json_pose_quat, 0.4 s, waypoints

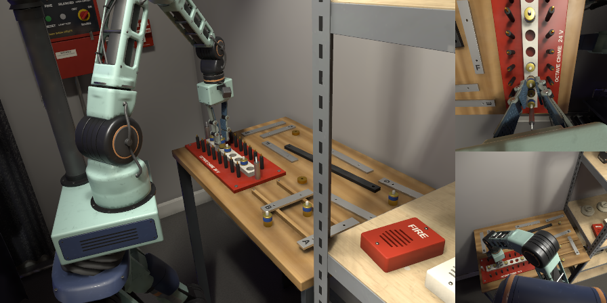R 338 312 66, 0 0 -100, -89 -45 0, 21. Base. Camera 109 -840 577, 19 88 -44, 96 -25 -10
{"arm": {"position": [0.338, 0.312, 0.066], "rotation": [0.001, -0.850, 0.526, -0.001], "gripper": 0.021}, "base": [0.000, 0.000, 0.000]}

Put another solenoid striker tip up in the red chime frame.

{"arm": {"position": [0.338, 0.312, 0.056], "gripper": 0.013}}
